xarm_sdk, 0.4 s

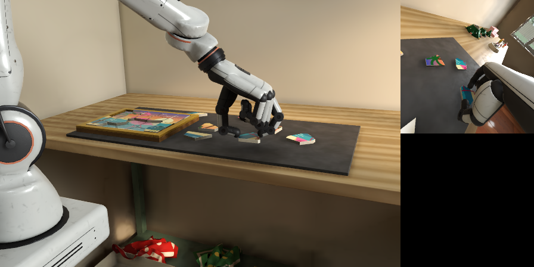R 435 -337 34, 1 0 -100, 28 -96 1, 23, tips 24 37 155, 24 97 156, 9 64 89, -14 60 80, -31 60 72. Camera -385 -569 309, 88 38 -29, 39 -92 -3
arm.set_servo_cartesian([435.5, -337.2, 34.4, 179.6, -0.3, 16.1])
arm.set_gripper_position(140)
arm.move_thumb(24.1, 36.6, 154.6)
arm.move_index(23.7, 96.9, 156.4)
arm.move_middle(9.2, 64.0, 88.6)
arm.move_ring(-13.9, 60.2, 79.5)
arm.move_little(-31.1, 59.7, 72.2)

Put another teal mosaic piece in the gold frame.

arm.set_servo_cartesian([444.9, -253.1, 40.5, 179.9, -0.1, 4.2])
arm.set_gripper_position(45)
arm.move_thumb(24.8, 45.5, 151.6)
arm.move_index(24.5, 89.6, 153.6)
arm.move_middle(9.2, 64.0, 88.4)
arm.move_ring(-14.1, 60.5, 79.1)
arm.move_little(-30.6, 59.6, 72.2)
